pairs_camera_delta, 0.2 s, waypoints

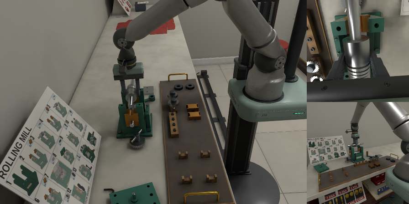R -87 -37 1031, 7 83 56, -100 7 3, 43. Base. Camera 718, -7 -83 -56

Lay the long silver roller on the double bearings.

position x=-2 y=-1 z=+4 rotation rx=+0.1 ry=-0.1 rz=+0.2 grip=-10 | base forward=+0 left=+0 turn_left=+0.0
